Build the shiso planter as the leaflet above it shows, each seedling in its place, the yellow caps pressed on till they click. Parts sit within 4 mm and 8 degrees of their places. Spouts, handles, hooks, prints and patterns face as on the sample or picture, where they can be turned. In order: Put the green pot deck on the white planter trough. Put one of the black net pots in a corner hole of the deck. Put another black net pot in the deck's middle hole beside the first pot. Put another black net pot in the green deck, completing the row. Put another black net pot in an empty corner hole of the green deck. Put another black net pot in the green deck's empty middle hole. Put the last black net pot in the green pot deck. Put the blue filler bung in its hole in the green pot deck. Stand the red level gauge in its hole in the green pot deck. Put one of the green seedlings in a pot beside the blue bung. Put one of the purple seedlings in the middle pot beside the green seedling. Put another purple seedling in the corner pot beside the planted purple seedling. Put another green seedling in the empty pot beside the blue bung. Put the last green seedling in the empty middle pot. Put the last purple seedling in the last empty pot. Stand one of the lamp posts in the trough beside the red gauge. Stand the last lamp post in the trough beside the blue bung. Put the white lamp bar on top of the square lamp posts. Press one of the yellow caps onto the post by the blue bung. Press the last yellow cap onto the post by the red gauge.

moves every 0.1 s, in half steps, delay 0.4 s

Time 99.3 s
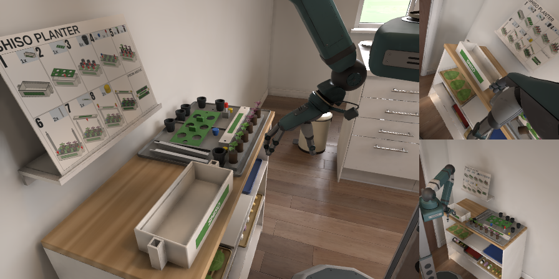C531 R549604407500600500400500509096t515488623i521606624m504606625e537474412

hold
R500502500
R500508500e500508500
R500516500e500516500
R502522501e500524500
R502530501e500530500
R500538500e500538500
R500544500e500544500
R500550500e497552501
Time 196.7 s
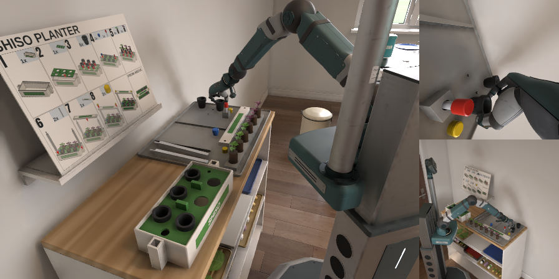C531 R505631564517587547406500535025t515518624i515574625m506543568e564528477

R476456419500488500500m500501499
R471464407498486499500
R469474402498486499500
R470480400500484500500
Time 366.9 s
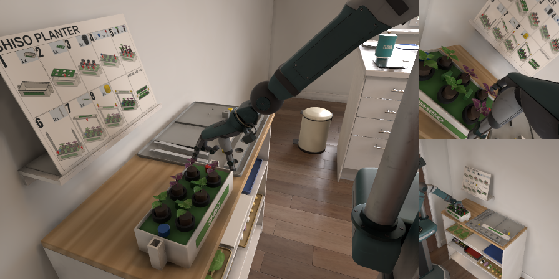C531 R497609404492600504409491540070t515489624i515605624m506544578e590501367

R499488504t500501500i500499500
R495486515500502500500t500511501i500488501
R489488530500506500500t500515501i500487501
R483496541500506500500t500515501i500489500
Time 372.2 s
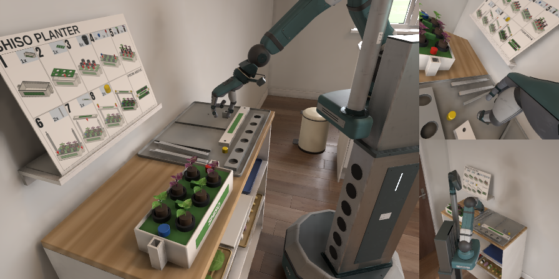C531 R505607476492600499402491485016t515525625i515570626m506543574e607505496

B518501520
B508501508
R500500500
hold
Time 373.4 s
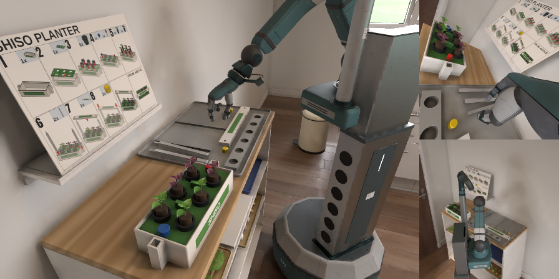C531 R502607470492600497407491465016t515525625i515570626m506543574e599505510

R490506499503494503500
R480510497508490507500
R472514496511486510500
R462520495514480514500
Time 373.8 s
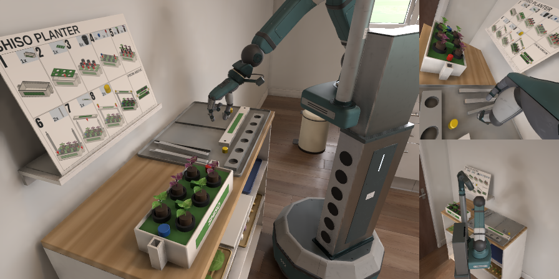C531 R502607470492600497407491465016t515525625i515570626m506543574e599505510

R455526495517478517500
R451526493519476517500
R451526493521476518500
R453526494521476520500
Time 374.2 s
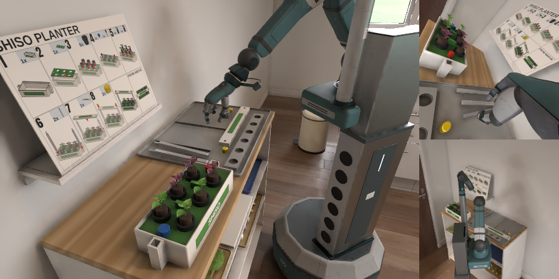C531 R496611469484599504412488454016t515525625i515569626m506543574e594509508

R453528494521478520500
R451528493521478518500
R451528493521478518500
R451528493522478521500
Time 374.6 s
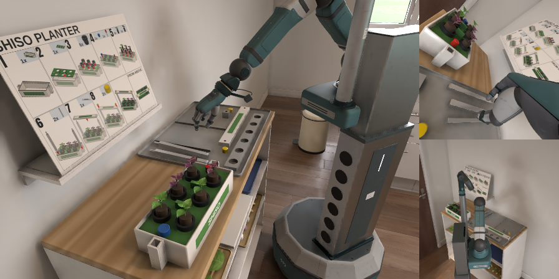C531 R486616468472595514422485439016t515525625i515569626m506543574e588514506

R453528494522480521500
R453528494523480519500
R453526494523482519500
R457526495521484518500
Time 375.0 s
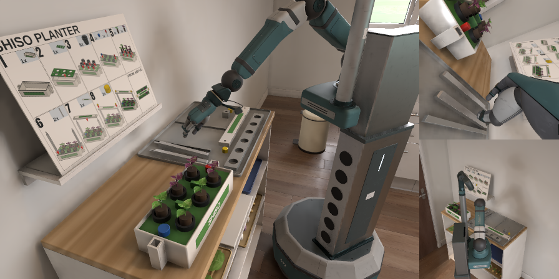C531 R475622467456587523435486425016t515525625i515569626m506543574e580522503

R461524497519484517500
R465522496518486515500
R470518496515490512500
R477514498512492508500
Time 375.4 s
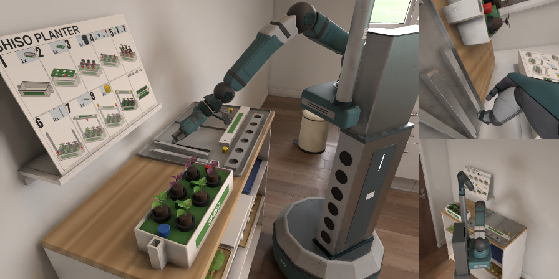C531 R464627466440575529449492415016t515525625i515569626m506543574e573532501

R484510498510494508500
R490506499506496506500
R494504498503498503500
R496502499
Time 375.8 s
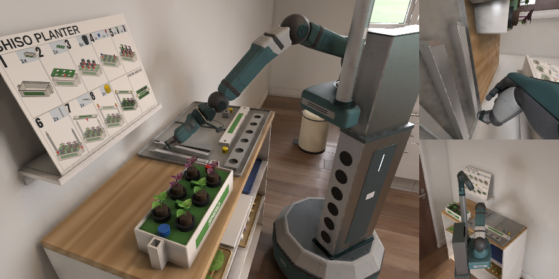C531 R455632465430564532458499409016t515525625i515569626m506543574e568542499

R498500499502500501500
hold
hold
R499508502499500504500
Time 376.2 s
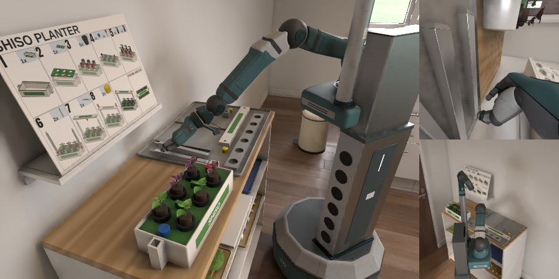C531 R453633465427561532460501408016t515525625i515569626m506543574e567544499

R499518502497500508500
R499530502498500506500
R499534502t500505500i500494500
R499526502499500502500t500505499i500495499m500501499
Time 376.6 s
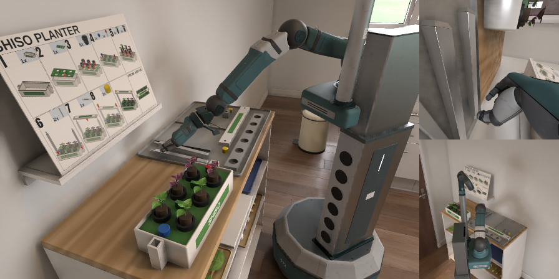C531 R453633465427560532460501408016t515525625i515569626m506543574e567545499

R502516501t500504500i500495500m500501500
R502506501t500504499i500496499m500500499
Rt500499500i500499500m500500501
R500500500t500499500
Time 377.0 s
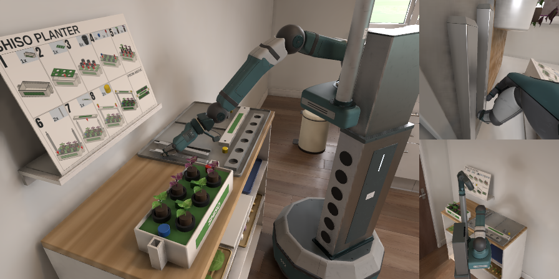C531 R453639465425558532460498408013t515527625i515567626m506543574e566549499

Rt500503500i501496500
hold
Rt500505500i500495500
Rt500501500i500499500
Rt500502499i500498499m500500498
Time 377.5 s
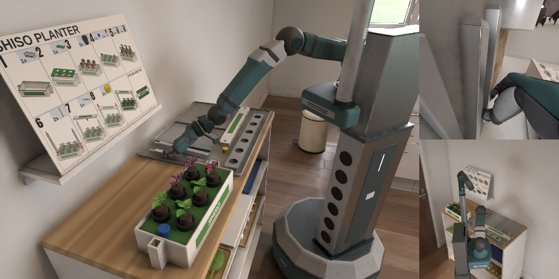C531 R453640465425558532460498408009t515529624i515563625m506543574e565550499

Rt500504499i500496499m500500497
hold
Rm500500498
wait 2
R502492501
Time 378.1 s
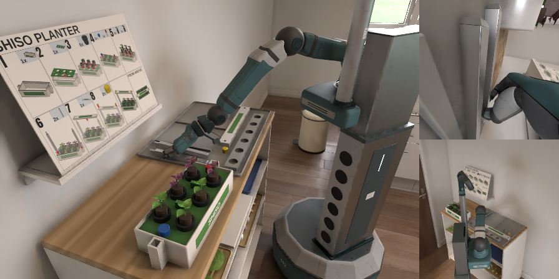C531 R453640465425558532460498408004t515532624i515560626m506544572e565550499

R503480499
R506458496501498503500
R511442493
R519432490501496503500
R522426485503494503500
R529428478502494505500
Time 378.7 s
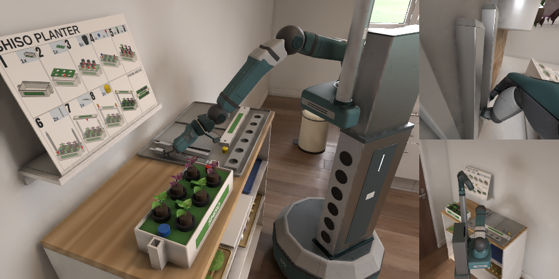C531 R453639465425558532460498408005t515532624i515560626m506544571e566549499

R536432477502494505500
R542438477502492505500
R547442474504490508500
R554450473504490508500
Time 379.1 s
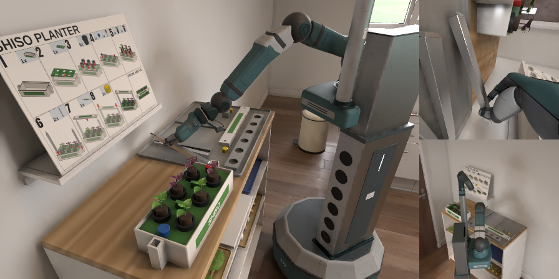C531 R457624463422555530463498407004t515532624i515560626m506544571e571538499

R561454473504490508500
R564462474504490508500
R567468477503490510500
R571478479503488510500
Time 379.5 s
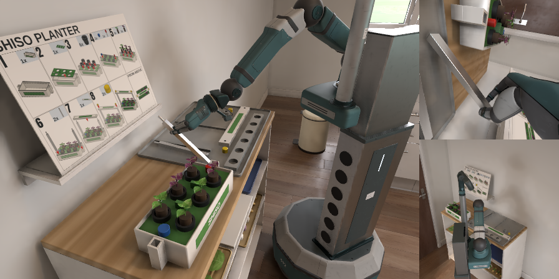C531 R466611457418551526469499405004t515532624i515560626m506544571e579526499

R571484480503490510500
R560492485504490508500
R548496489502492505500
R534498493502494505500
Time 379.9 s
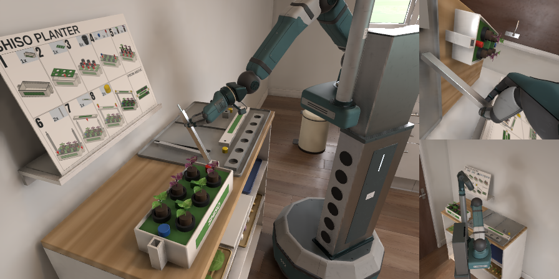C531 R479602452413545520477499403004t515532624i515560626m506544571e588516499

R520500497
R511508500
R507514498
R509526499
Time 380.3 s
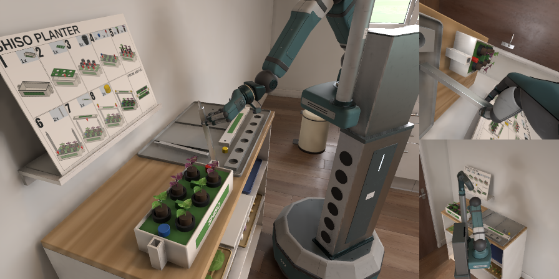C531 R494599448409538514484500401004t515532624i515560626m506544571e596510499

R513538498500498500500
R516542497
R516542497
R511536498
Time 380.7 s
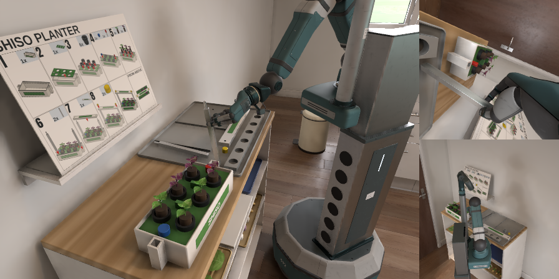C531 R496600448408537514485500401004t514532624i515560626m506544571e596510499

R509530499
R506520500500500500500
R504512499
R503506499
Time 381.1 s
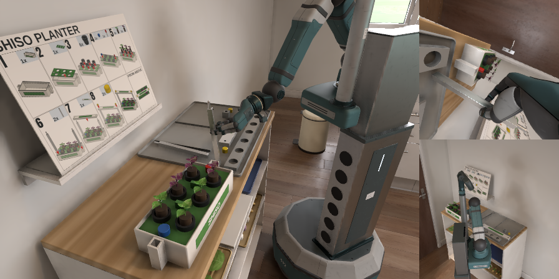C531 R499608447408537512487500401004t514532624i515560626m506544571e593513496

hold
R500502500t503503499m500500499
hold
hold
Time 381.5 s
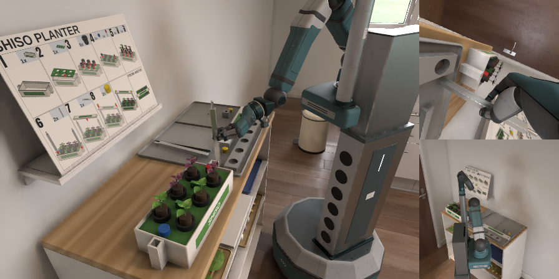C531 R500613447408537512487500401004t514533624i515560626m506544571e591515495

hold
R500492500t501507499i501494498m500500499
R500480500i501493498m500500497
R500460500500500500500t501508498
